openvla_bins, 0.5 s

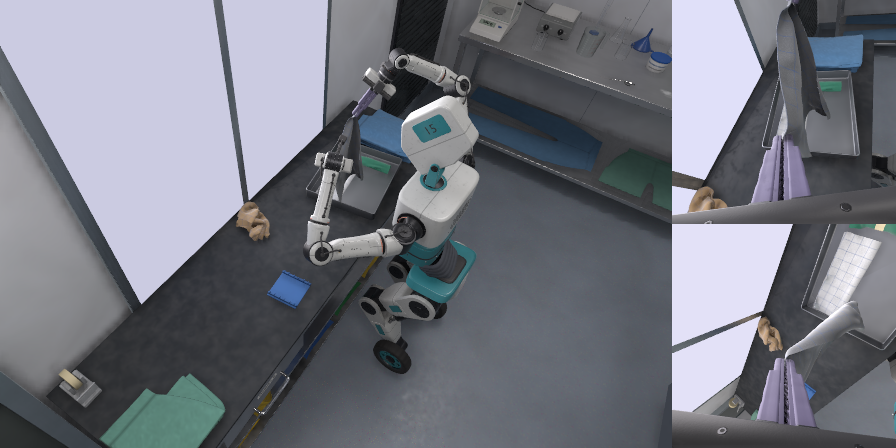R 80 -439 1854, -59 66 46, 80 53 28, 2. L -8 -230 1798, 0 -11 99, 98 20 3, 2. Base. Camera 1639, 6 -62 -78

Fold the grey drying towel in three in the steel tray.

156 131 146 89 150 141 2 150 117 117 106 110 148 5 128 128 128
